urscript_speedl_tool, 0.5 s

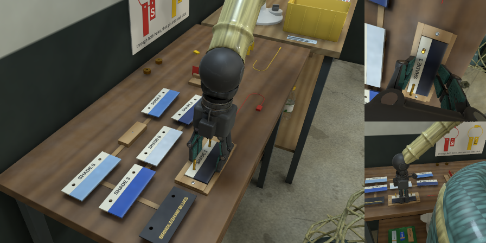R 78 550 584, -3 100 2, 89 3 -45, 55. Camera 580, 2 61 79, 100 -3 0

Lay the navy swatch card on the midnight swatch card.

speedl(in_tool([0.000, 0.001, 0.000, 0.02, 0.00, 0.00]), a=5)
rq_move(83)
